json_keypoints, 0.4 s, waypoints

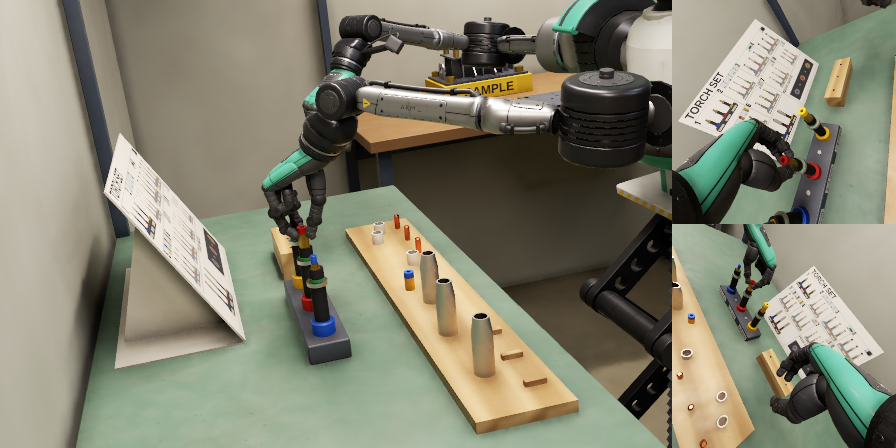R 531 -288 182, 0 0 -100, 85 52 0, 29, tips 15 25 124, 23 69 126, 6 69 125, -10 40 66, -21 39 59. L 646 3 139, 0 2 -100, -74 67 1, 6, tips 15 -37 124, 24 -58 126, 5 -59 125, -10 -42 57, -22 -41 51. Base. Camera 774 1107 519, -15 -93 -32, -97 20 -12
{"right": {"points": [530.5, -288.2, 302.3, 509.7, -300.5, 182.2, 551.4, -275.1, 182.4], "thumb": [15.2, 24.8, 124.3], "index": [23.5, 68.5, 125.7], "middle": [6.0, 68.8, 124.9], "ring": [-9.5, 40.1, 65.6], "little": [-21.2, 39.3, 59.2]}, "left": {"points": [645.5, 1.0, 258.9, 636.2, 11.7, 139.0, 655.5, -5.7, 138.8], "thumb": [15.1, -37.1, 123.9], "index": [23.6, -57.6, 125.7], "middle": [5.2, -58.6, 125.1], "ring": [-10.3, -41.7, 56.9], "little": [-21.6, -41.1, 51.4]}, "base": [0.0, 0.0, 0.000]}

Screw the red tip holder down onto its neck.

{"right": {"points": [530.3, -288.4, 302.4, 509.5, -300.7, 182.4, 551.4, -275.3, 182.5], "thumb": [15.3, 24.6, 124.4], "index": [23.3, 68.5, 125.7], "middle": [6.0, 68.9, 124.9], "ring": [-9.6, 40.3, 66.0], "little": [-20.9, 39.2, 59.2]}, "left": {"points": [646.3, 2.7, 257.5, 644.6, 13.0, 137.5, 649.0, -6.5, 137.5], "thumb": [15.0, -41.7, 123.0], "index": [23.5, -54.3, 124.7], "middle": [5.2, -55.2, 124.0], "ring": [-10.5, -41.9, 56.7], "little": [-21.5, -42.0, 50.5]}}
